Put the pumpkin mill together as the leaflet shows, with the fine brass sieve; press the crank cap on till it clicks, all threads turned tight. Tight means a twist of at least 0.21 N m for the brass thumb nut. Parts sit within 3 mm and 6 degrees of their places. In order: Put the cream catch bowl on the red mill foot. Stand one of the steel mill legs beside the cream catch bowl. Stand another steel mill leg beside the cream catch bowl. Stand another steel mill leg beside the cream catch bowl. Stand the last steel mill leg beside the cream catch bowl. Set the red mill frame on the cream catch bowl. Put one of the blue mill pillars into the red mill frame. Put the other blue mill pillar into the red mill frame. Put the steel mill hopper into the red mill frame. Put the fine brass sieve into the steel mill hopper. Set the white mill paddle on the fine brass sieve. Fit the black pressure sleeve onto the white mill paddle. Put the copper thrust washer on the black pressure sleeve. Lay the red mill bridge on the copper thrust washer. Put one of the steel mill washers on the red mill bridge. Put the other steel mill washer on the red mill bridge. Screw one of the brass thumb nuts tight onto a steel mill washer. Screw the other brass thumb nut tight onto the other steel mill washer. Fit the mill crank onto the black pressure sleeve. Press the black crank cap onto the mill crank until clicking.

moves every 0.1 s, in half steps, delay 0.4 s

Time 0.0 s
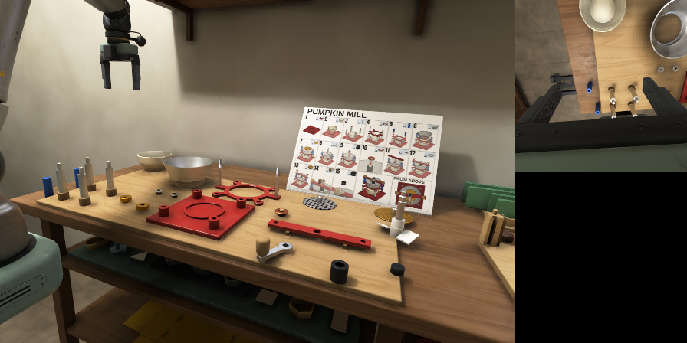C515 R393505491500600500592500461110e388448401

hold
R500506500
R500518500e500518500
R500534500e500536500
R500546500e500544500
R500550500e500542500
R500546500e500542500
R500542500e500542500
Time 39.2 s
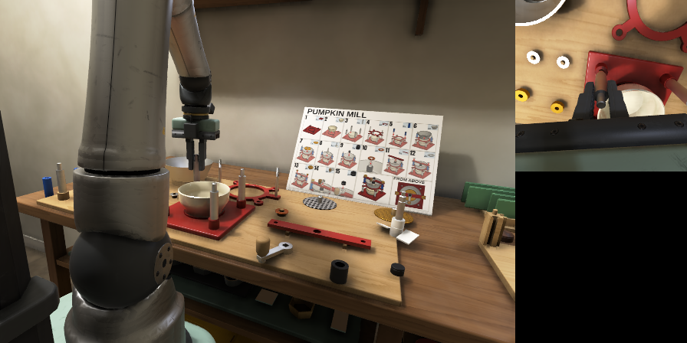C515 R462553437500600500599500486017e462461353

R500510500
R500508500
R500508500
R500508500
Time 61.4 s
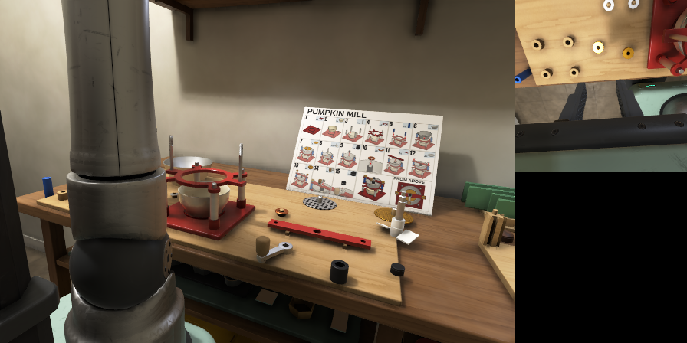C515 R413530426500600500592500462040e455460345

R404536526
R406540524
R411544523500502500500
R419548522
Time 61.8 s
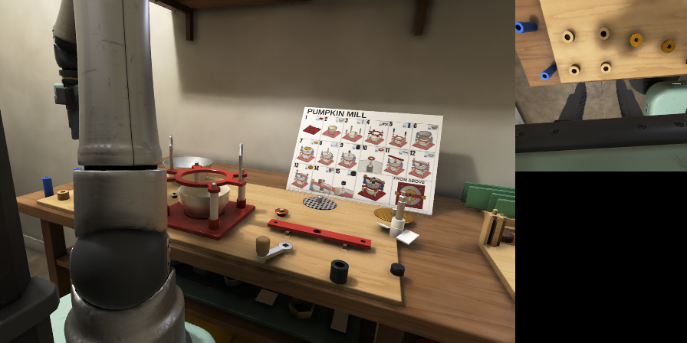C515 R391537432500600500592500462040e450464361

R433550519
R453548514
R469544508
R484538504
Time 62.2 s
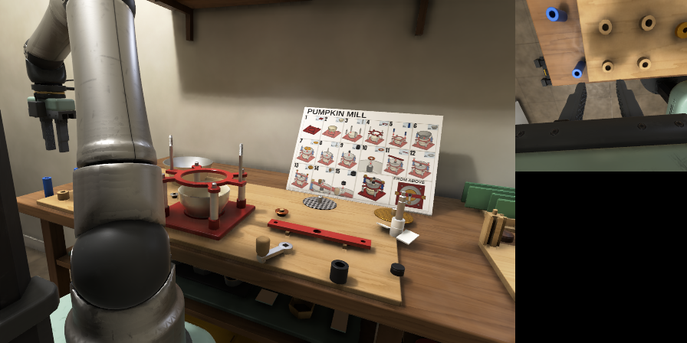C515 R370546437500600500592500461040e438472375

R494528500
R500514500
hold
hold
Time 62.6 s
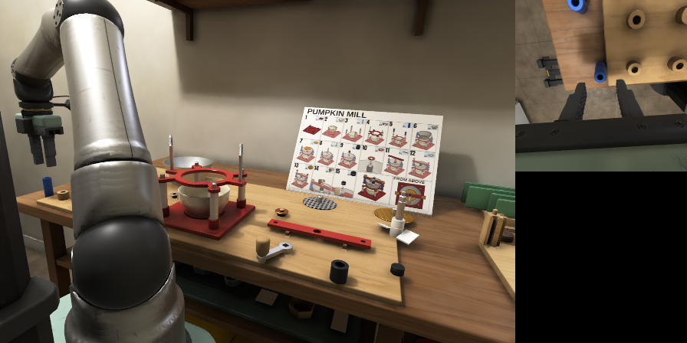C515 R361556439500600500592500461040e430479383

hold
R500512500
R500522500
R500532500
R500536500
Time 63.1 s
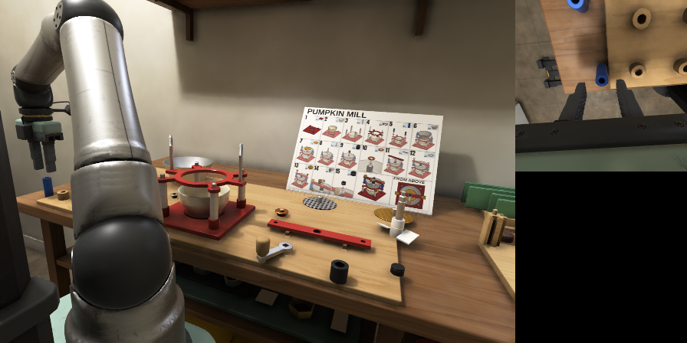C515 R361559439500600500592500461040e429480383

R500534500
R500526500
R502520501
R502514501
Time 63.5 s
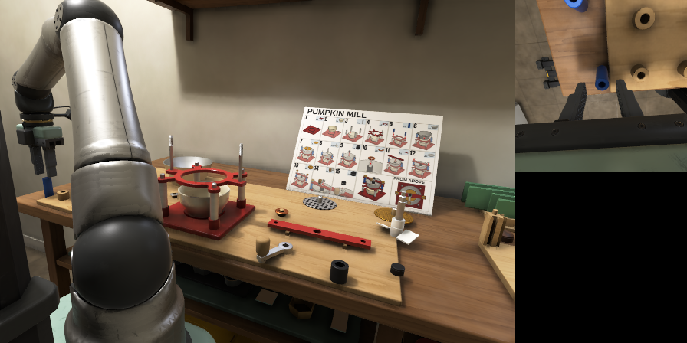C515 R361563439500600500592500461040e429480384

R500506500
R500502500
R500502500498500499460
hold
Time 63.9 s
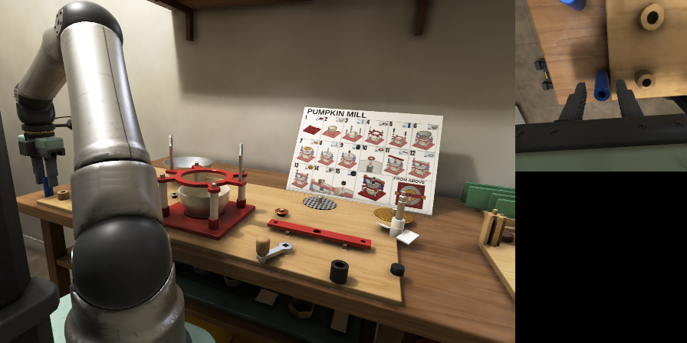C515 R361569439500600500592500461040e428482386

hold
hold
R500498500
R500492500
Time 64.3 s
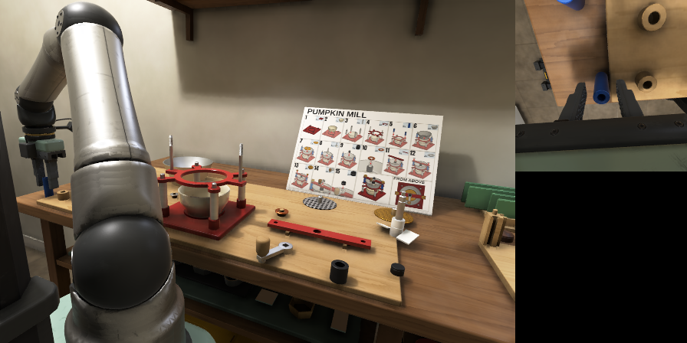C515 R361570439500600500592500461038e428482386

R500486500
R500482500
R502480499
R509472498
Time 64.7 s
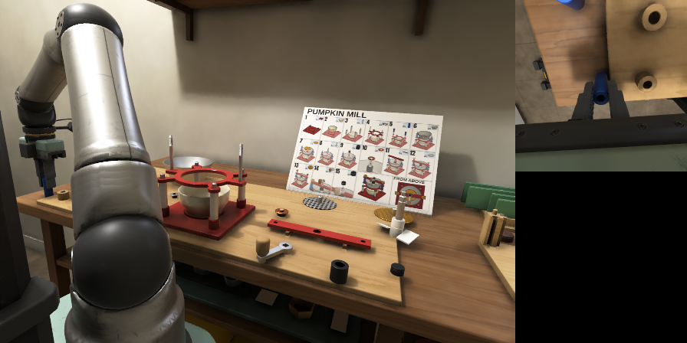C515 R361570439500600499592500461018e428482386

R516462496
R527446493
R542436489
R560430485
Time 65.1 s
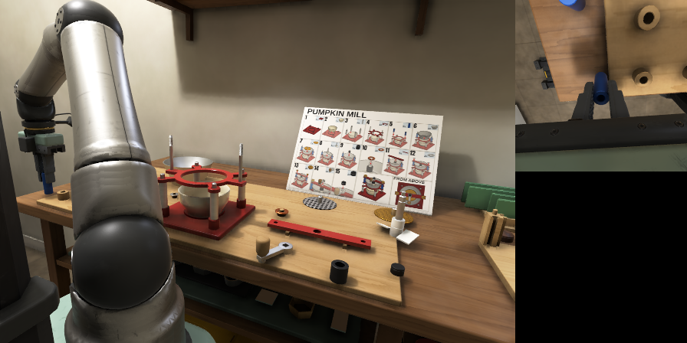C515 R361566439500600499592500461018e428481385

R574430481
R583434477
R589440477
R591446477
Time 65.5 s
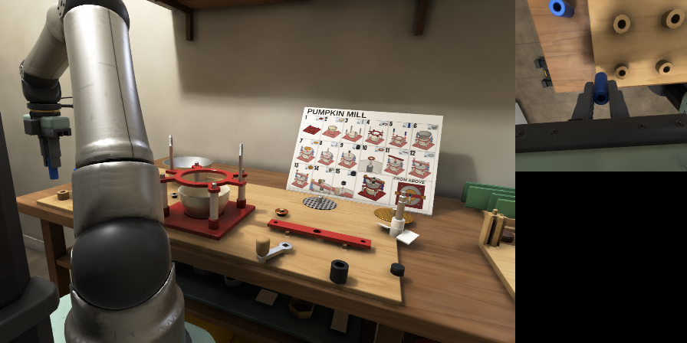C515 R369554437500600500592500461018e434476380

R594448476
R594452476
R596454474
R598458475
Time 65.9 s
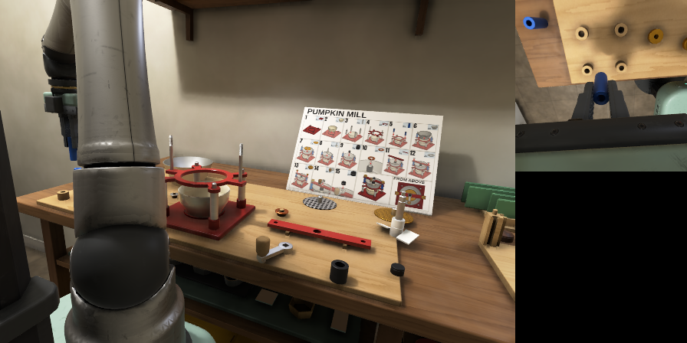C515 R388539433500600500592500461018e445467367

R600460475
R600462475
R600464475
R601468473
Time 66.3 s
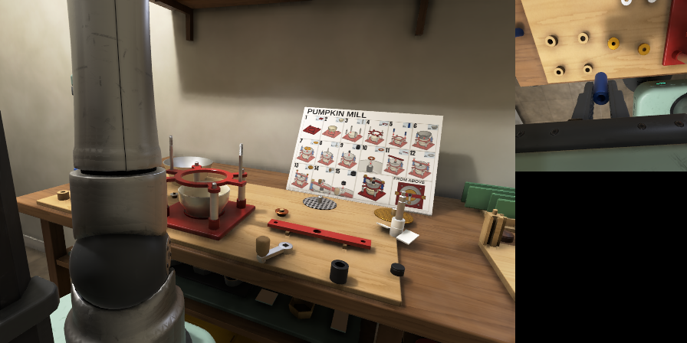C515 R409529427500600500592500461018e453461351

R602470474
R602472474
R602476474
R602480474
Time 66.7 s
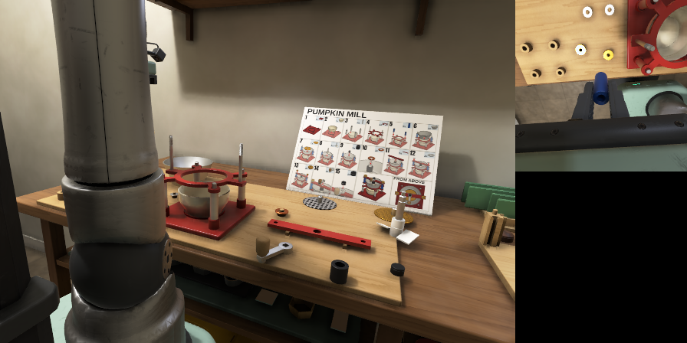C515 R431521422499600500592500461018e457459337

R604484475
R607490473
R605494473
R598500475
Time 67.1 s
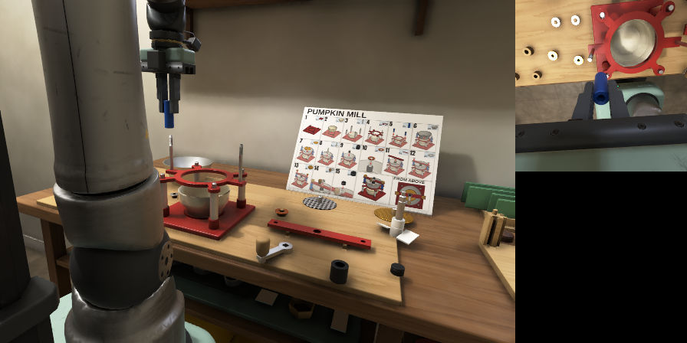C515 R454515416499600500592500461018e458459327

R587508478
R572516480
R556522486
R533524492
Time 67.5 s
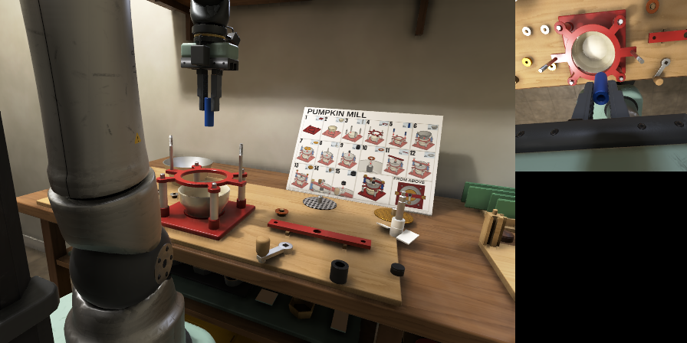C515 R477513410499600500592500461018e458459322

R516522496
R504512499
R500504500
hold
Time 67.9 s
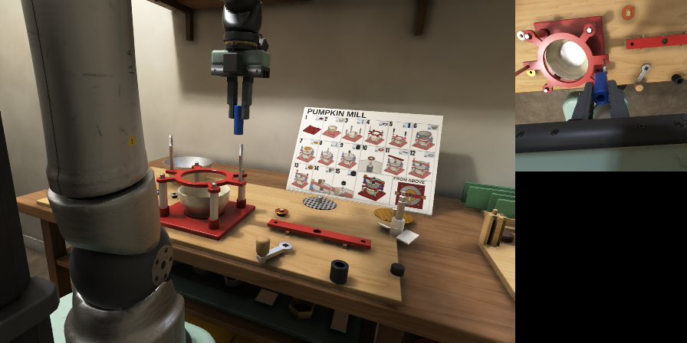C515 R491517407500600499592500461018e459459322

hold
hold
R498502499502500501500
R499504498
R499506498
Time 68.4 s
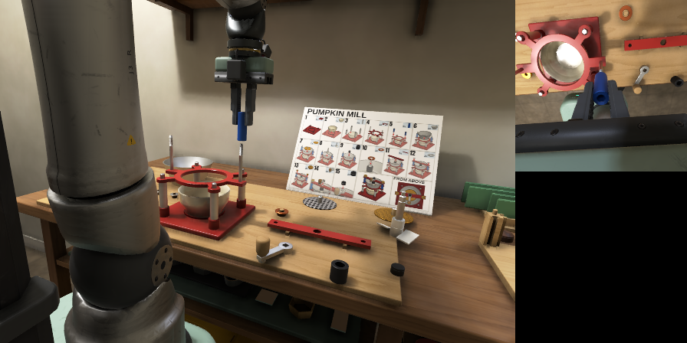C515 R492519406500600499592500461018e459459322

R500508500
R500510500
R500510500
R500510500
R500508500
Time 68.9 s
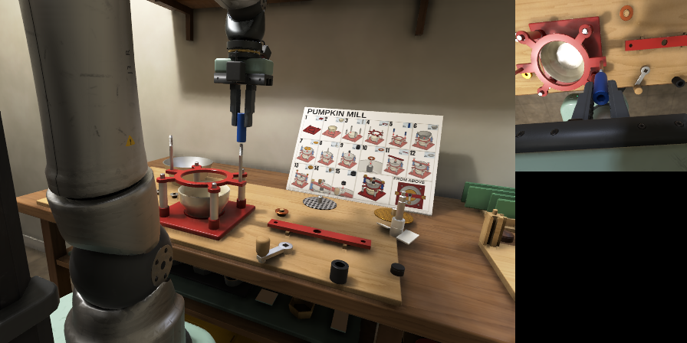C515 R492520406500600500592500461018e459460322

R500504500
hold
hold
R500510500
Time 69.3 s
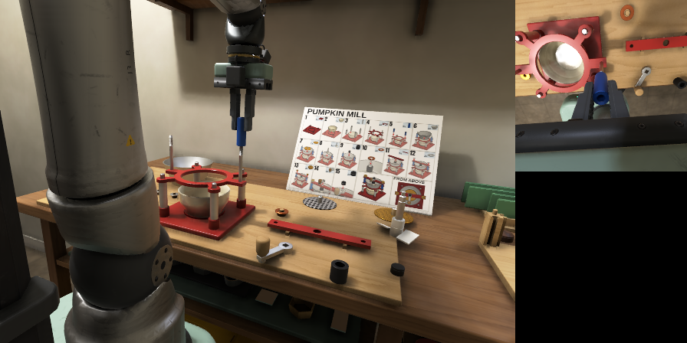C515 R492522406500600500592500461018e459460322

R500522500
R500534500
R500542500
R500548500
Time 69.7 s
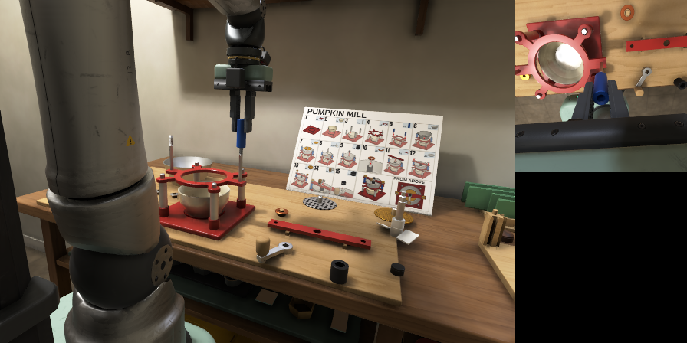C515 R492523406500600500592500461018e459460322

R500548500
R500542500
R500536500
R500526500
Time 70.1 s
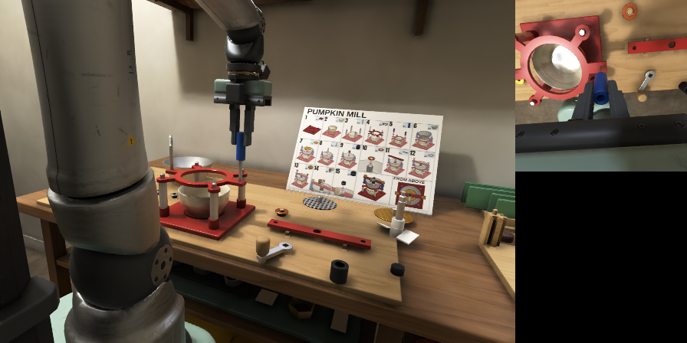C515 R492531406500600500592500461018e459459322

R500518500
hold
R500504500500500500516
hold
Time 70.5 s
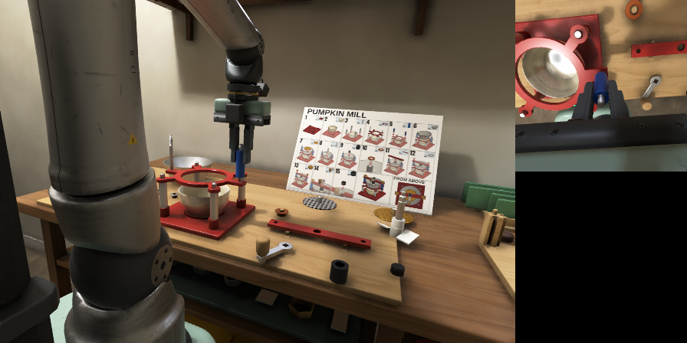C515 R492540406500600500592500461018e459459324

hold
hold
R500496500
R500482500
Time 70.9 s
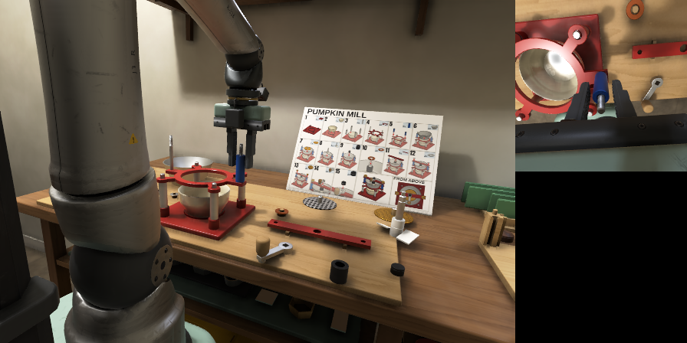C515 R492542406500600500592500461034e459459325

R500466500500500500506
R498450499
R496436501
R488428507
R476430512
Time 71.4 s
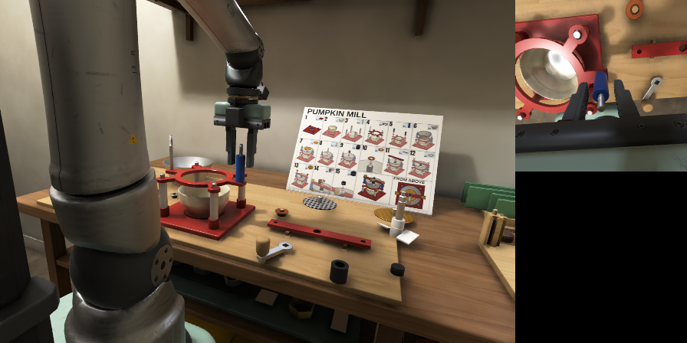C515 R492540406500600500592500461034e459459324

R455442521
R438456531
R421476541
R409490544
